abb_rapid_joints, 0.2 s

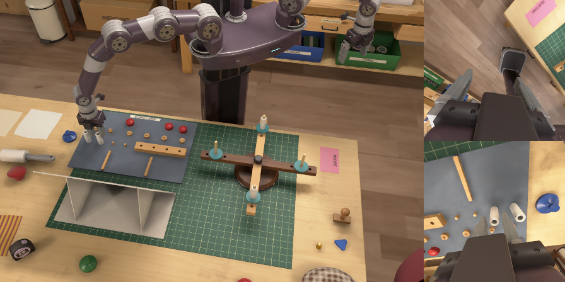R joints 93 78 2 68 0 32 -59, 32 -676 73, 0 1 -100, -57 -82 -1, 35. L joints 35 8 19 127 0 26 -35, 284 343 314, 0 0 -100, 0 -100 0, 94. Torso joints 943. Base. Camera 1168 -665 1311, -57 25 -78, 42 91 -1
T_ROB_R: MoveAbsJ [93.3,78.0,2.1,68.3,0.0,32.1,-58.5], vmax, fine, tool0;
T_ROB_R: g_MoveTo 35.2;
T_ROB_L: MoveAbsJ [34.8,7.9,19.3,127.2,-0.1,25.6,-34.7], vmax, fine, tool0;
T_ROB_L: g_MoveTo 94.0;
Set_torso [943.2];
Set_base [0.0,0.0,0.0];

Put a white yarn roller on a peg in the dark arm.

T_ROB_R: MoveAbsJ [93.3,81.4,2.2,65.4,0.0,31.3,-58.6], vmax, fine, tool0;
T_ROB_L: MoveAbsJ [34.8,7.9,19.3,127.2,-0.1,25.6,-34.8], vmax, fine, tool0;
Set_base [0.2,0.2,0.0];
